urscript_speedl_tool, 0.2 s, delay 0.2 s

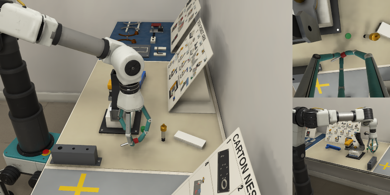R -53 643 719, 1 100 0, 76 -1 -65, 14, tips 0 -9 199, 19 11 200, -8 6 200. Base. Camera 686, -1 55 84, 100 1 0

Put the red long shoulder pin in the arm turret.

speedl(in_tool([-0.041, -0.035, -0.067, -0.03, -0.01, -0.87]), a=5)
rq_move(255)
set_thumb([0.000, 0.000, 0.000])
set_index([0.000, 0.000, 0.000])
set_middle([0.000, 0.000, 0.000])
set_base([0.000, 0.000, 0.00])
